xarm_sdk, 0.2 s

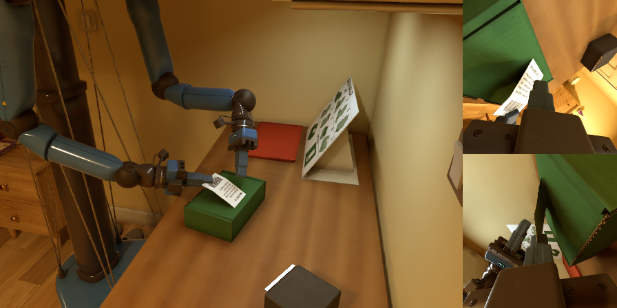R 454 -33 116, 81 56 -19, -24 2 -97, 0. L 534 20 134, 25 -63 -74, 70 -41 58, 0. Base. Camera 900 -816 679, -38 80 -47, 90 43 0
right.set_servo_cartesian([453.9, -32.8, 115.6, -100.9, 8.5, -56.8])
right.set_gripper_position(3)
left.set_servo_cartesian([534.0, 19.7, 134.2, 141.6, 19.7, 44.5])
left.set_gripper_position(0)
base.move(0.0, 0.0, 0.0)

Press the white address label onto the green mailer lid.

right.set_servo_cartesian([451.9, -33.3, 96.3, -101.1, 8.5, -56.9])
right.set_gripper_position(4)
left.set_servo_cartesian([535.7, -11.6, 119.9, 141.6, 19.7, 44.6])
base.move(0.1, 0.1, 0.0)
